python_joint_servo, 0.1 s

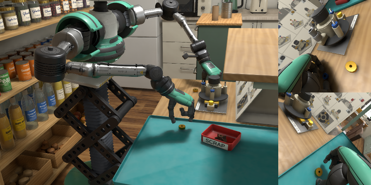R joints 85 81 -90 116 72 -44 17, 490 -284 44, 1 -1 -100, 91 41 0, 30, tips 15 16 124, 15 77 126, 6 44 74, -10 40 66, -21 39 59. L joints 108 48 -124 103 70 -29 32, 537 134 -2, 0 0 -100, -81 59 0, 16, tips 17 -25 107, 17 -69 107, 6 -44 74, -10 -40 66, -21 -39 60. Torso joints 240. Base. Camera 685 -1207 558, -33 86 -39, 94 34 -5
right.servo_j([1.486, 1.410, -1.578, 2.027, 1.250, -0.762, 0.300])
right.gripper.move(0.030)
right.move_thumb(0.015, 0.016, 0.124)
right.move_index(0.015, 0.077, 0.126)
right.move_middle(0.006, 0.044, 0.074)
right.move_ring(-0.010, 0.040, 0.066)
right.move_little(-0.021, 0.039, 0.059)
left.servo_j([1.884, 0.842, -2.165, 1.802, 1.230, -0.498, 0.550])
left.gripper.move(0.016)
left.move_thumb(0.017, -0.025, 0.107)
left.move_index(0.017, -0.069, 0.107)
left.move_middle(0.006, -0.044, 0.074)
left.move_ring(-0.010, -0.040, 0.066)
left.move_little(-0.021, -0.039, 0.060)
torso.move(0.240)
base.move(0.000, 0.000, 0.000)

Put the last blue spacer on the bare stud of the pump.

right.move_index(0.015, 0.077, 0.125)
right.move_middle(0.005, 0.044, 0.074)
right.move_ring(-0.010, 0.040, 0.065)
right.move_little(-0.021, 0.039, 0.060)
left.servo_j([1.880, 0.842, -2.165, 1.800, 1.223, -0.495, 0.555])
left.move_index(0.017, -0.068, 0.107)
left.move_ring(-0.010, -0.041, 0.065)
left.move_little(-0.021, -0.039, 0.059)
